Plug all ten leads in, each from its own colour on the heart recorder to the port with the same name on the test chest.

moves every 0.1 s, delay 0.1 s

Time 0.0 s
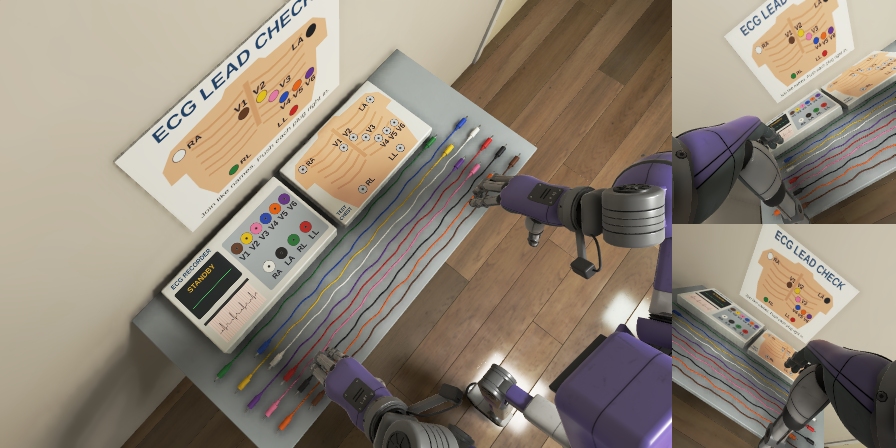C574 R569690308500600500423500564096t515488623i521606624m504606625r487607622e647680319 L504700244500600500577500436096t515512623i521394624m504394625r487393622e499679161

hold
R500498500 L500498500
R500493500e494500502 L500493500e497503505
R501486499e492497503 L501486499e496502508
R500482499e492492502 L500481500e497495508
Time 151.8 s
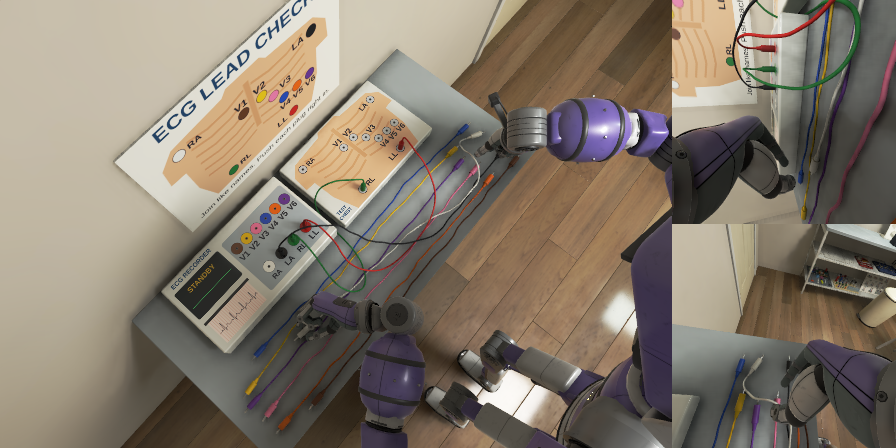C574 R583743366458591501581537545016t515525624i515568625m506544574r490540566e655692345 L480749267436557449567508426006t515468624i515438626m507456574r490460566e517722199

L500500500
hold
hold
R500500501500498498500t500501500i500499500
R499500502500496496500t500505500i500495500
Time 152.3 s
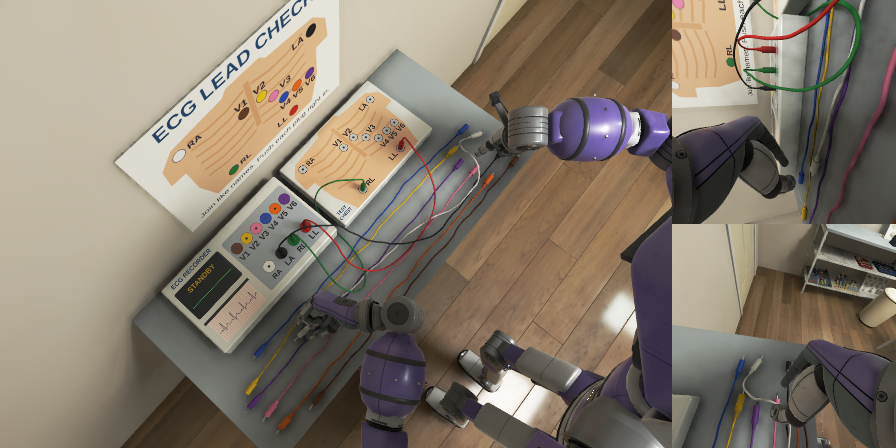C574 R583742366458591501581537545016t515525624i515568625m506544574r490540566e656692345 L481749267436557449567508426006t515468624i515438626m507456574r490460566e517722199

R498499504500492492500
R498499506500489489500t500505500i500495500
R498499506500487488500t500502500
R498500507500487487500t501506498i501494498m500500499r500500498
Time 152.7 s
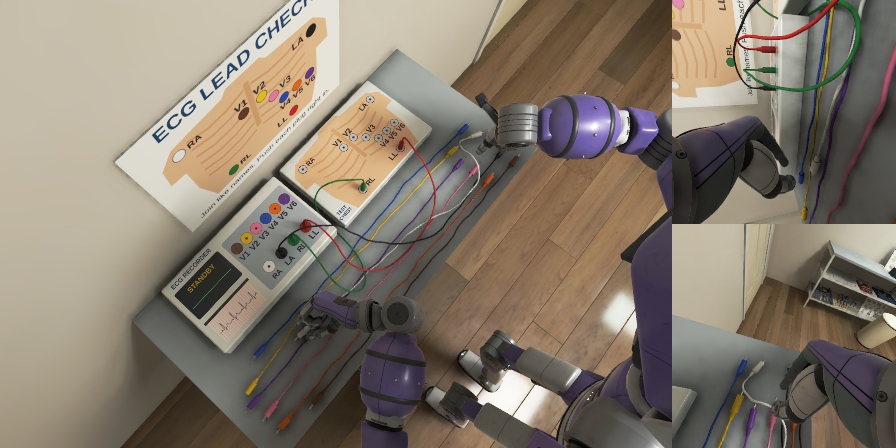C574 R583742368471596496579526556008t515530624i515563626m506544574r490540566e651693346 L481749267436557449567508426006t515468624i515438626m507456574r490460566e517722199

R498500507500487487500t500500499i500499500m500499500r500501500e483494505
R497499506500486487500t500503499i500496499r500500499e484489507
R497499506500486487500t500506499i501493498m500500497r500501498e484488506
R498500506500487487500t501509498i502490497m500500497r500500497e485489505
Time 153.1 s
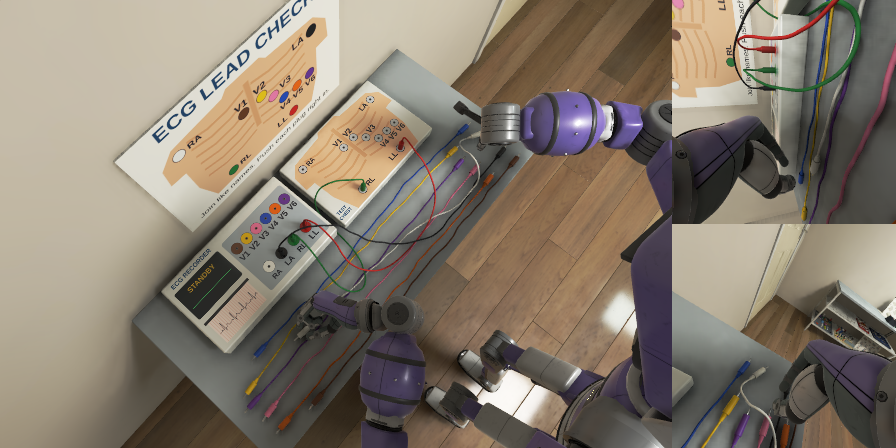C574 R582742371492599491569512572003t515533623i516559625m506543574r490540565e644690348 L481749267436557449567508426006t515468624i515438626m507456574r490460566e517722199

R498499507500486487500t500496501i500504501m500500501r500500501e485491504
R498500506500486487500t499494502i498508503m500500502e486492504
R498500506500487487500t499494502m500500502e485491503
R498500505500487487500m500500501r500500501e486494502
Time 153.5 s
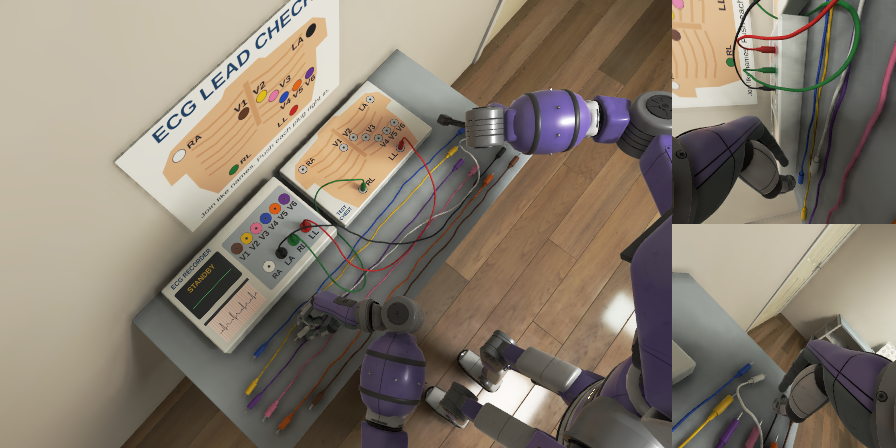C574 R582742374514599492553499585004t515533624i516560625m506543573r490540565e637686350 L481749267436557449567508426006t515468624i515438626m507456574r490460566e517722199

R498501506500486487500i500501500e487497501
R497503506500486487500
R497503506500487487500
R498504506500487487500
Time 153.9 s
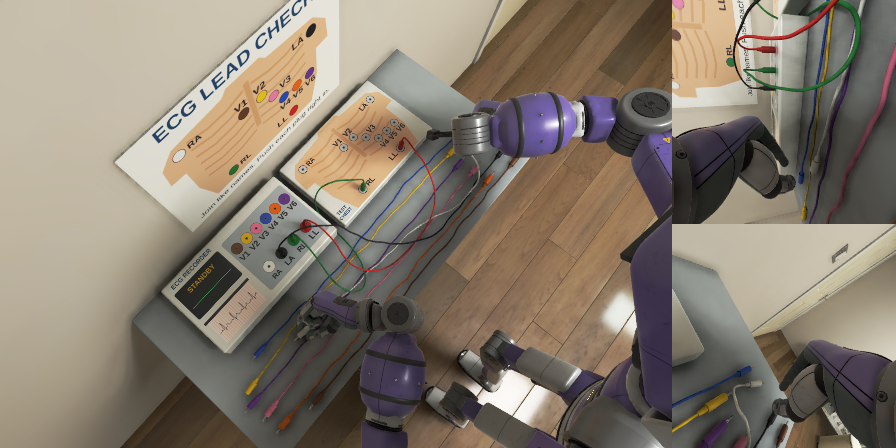C574 R582742376535594497534491594006t515532624i515562626m506543574r490540566e631684350 L481749267436557449567508426006t515468624i515438626m507456574r490460566e517722199

R498505506500486488500
R498505506500486487500
R498505506500486487500
R498505505500486487500
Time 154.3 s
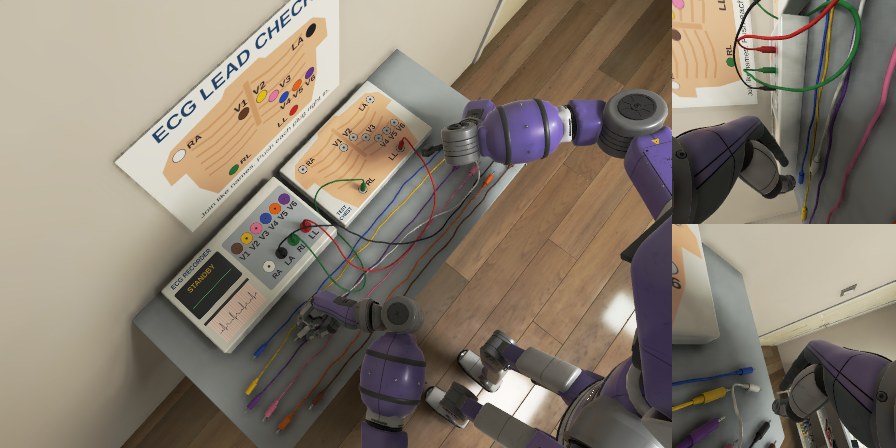C574 R582744380553585506511486598006t515532624i515562626m506543574r490540566e627685350 L481749267436557449567508426006t515468624i515438626m507456574r490460566e517722199

R499506505500486487500
R499506505500487488500
R499505506500487487500
R499505506500486487500e493497500
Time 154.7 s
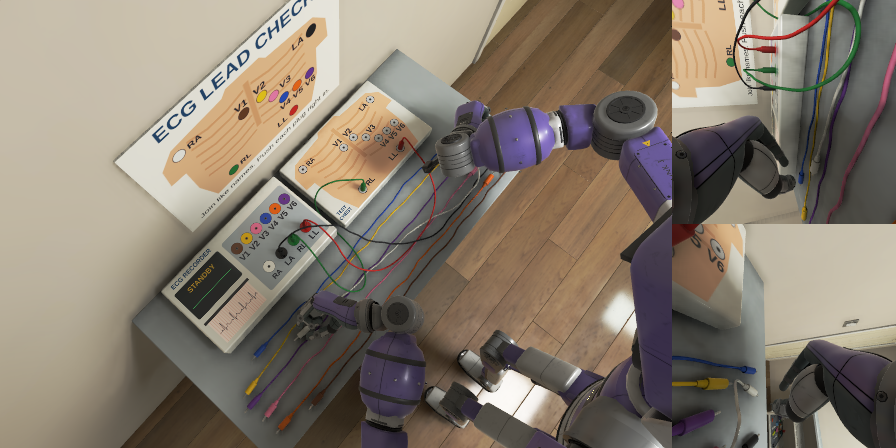C574 R582746382566573518488487598006t515532624i515562626m506543574r490540566e623685350 L481749267436557449567508426006t515468624i515438626m507456574r490460566e517722199

R499506504500486488500
R499507502500488489500
R499506501500491491500
R500505500500494494500
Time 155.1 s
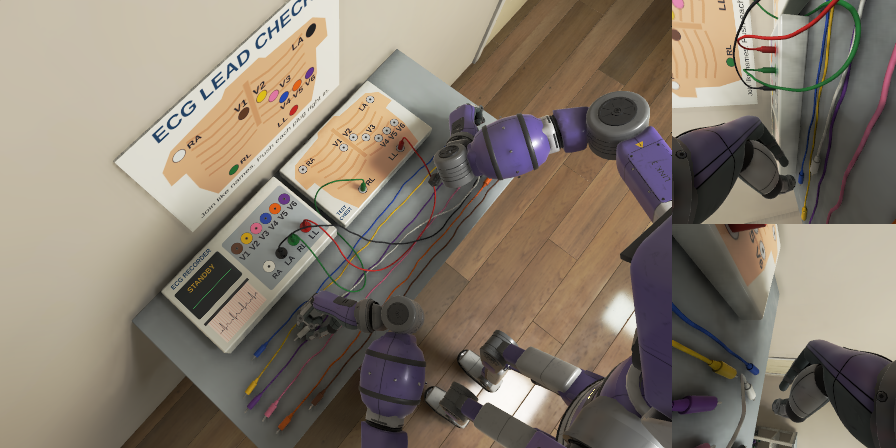C574 R582748385574560532467491594006t515532624i515562626m506543574r490540566e621685349 L481749267436557449567508426006t515468624i515438626m507456574r490460566e517722199

hold
hold
hold
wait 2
R500504500500499500500
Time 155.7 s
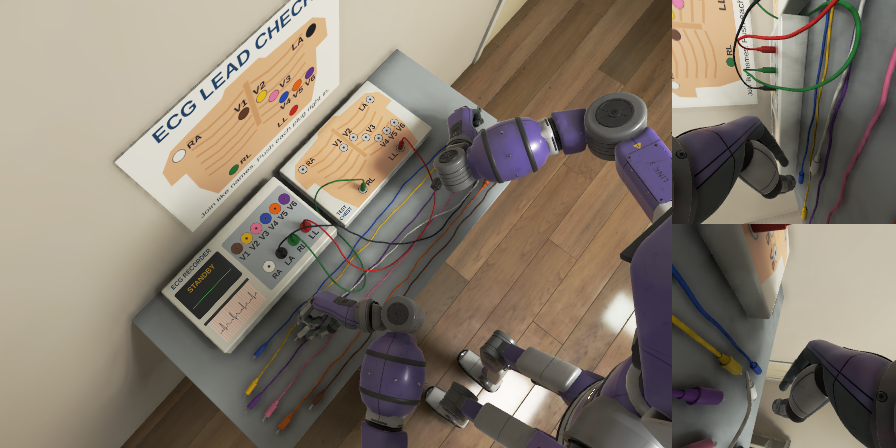C574 R582749385574557534464492593006t515532624i515562626m506543574r490540566e621685349 L481749267436557449567508426006t515468624i515438626m507456574r490460566e517722199

R500508500
R500512500499499500500
R499515500
R499516500500499500500
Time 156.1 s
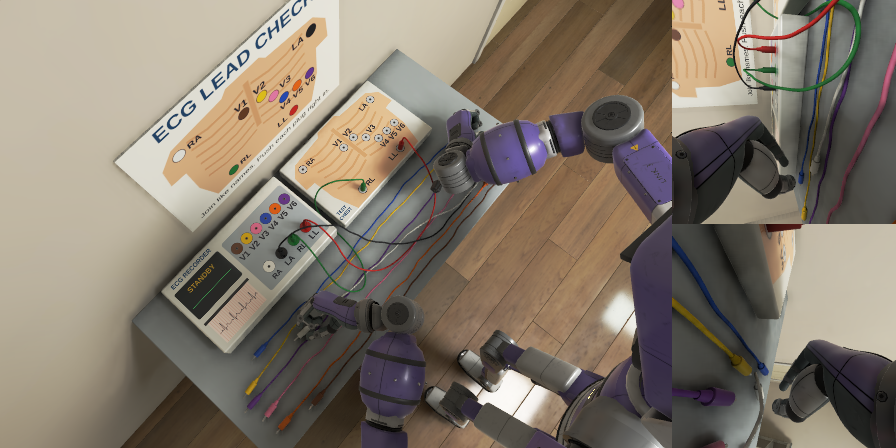C574 R582753385574557535462493592006t515532624i515562626m506543574r490540566e620687349 L481749267436557449567508426006t515468624i515438626m507456574r490460566e517722199

R500514500
R501513500
R500510500
R500508500
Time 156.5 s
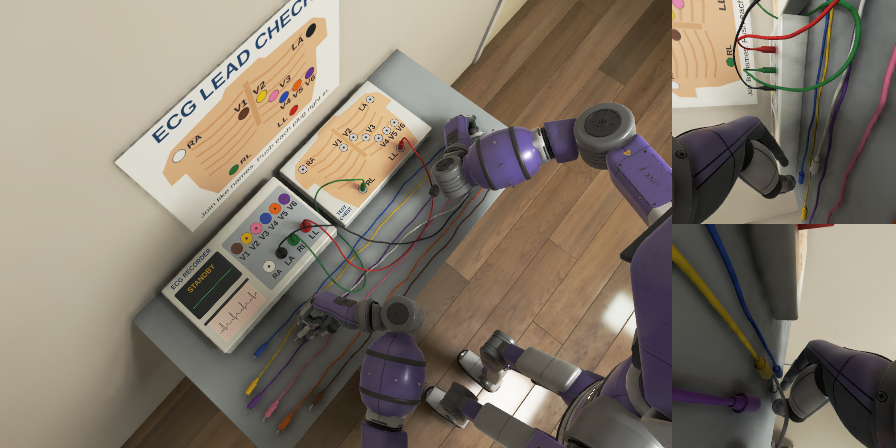C574 R582759385574557535462493592006t515532624i515562626m506543574r490540566e619690347 L481749267436557449567508426006t515468624i515438626m507456574r490460566e517722199

R500504500
R500502500
hold
hold
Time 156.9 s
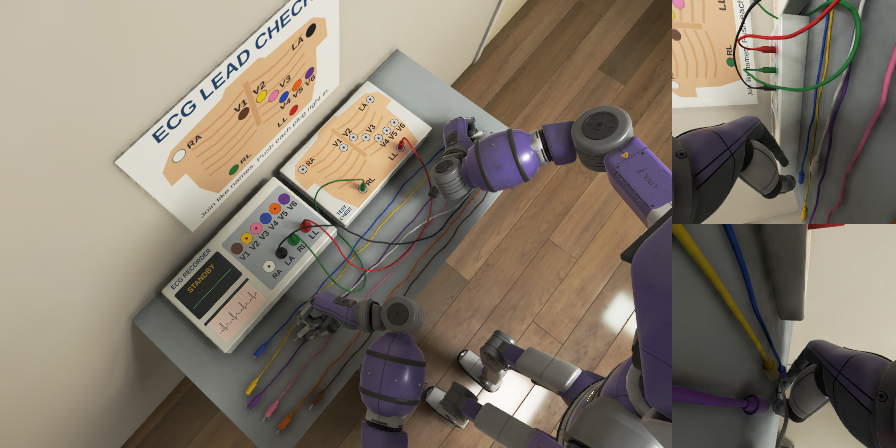C574 R582760385574557536462492592005t514532624i515562626m506543574r490540566e618692346 L481749267436557449567508426006t515468624i515438626m507456574r490460566e517722199

Rt501502500i501497500
Rt501505500i501495500
Ri501495500
Rt501505500i500496500
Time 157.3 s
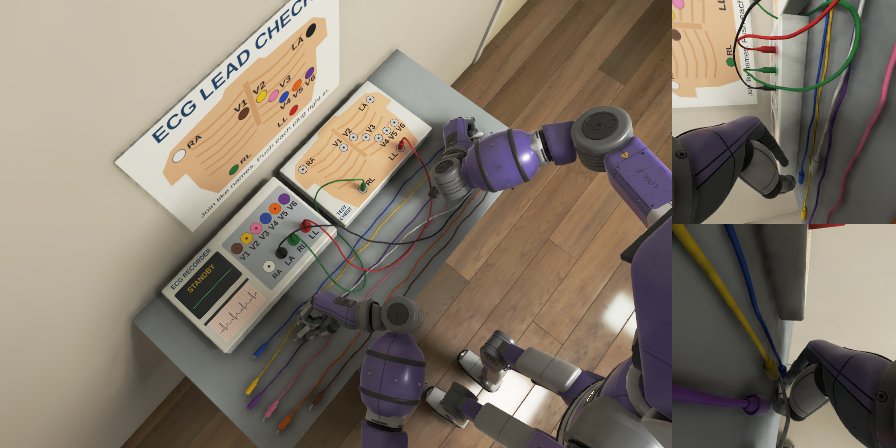C574 R582761385574557536462492592002t514534624i516559626m506543574r490540566e618692346 L481749267436557449567508426006t515468624i515438626m507456574r490460566e517722199

Rt502503499i501495498
Rt502508498i501490497m500500498r500500498
Rt502513496i502486495m500500497r500500497
Rm500500497
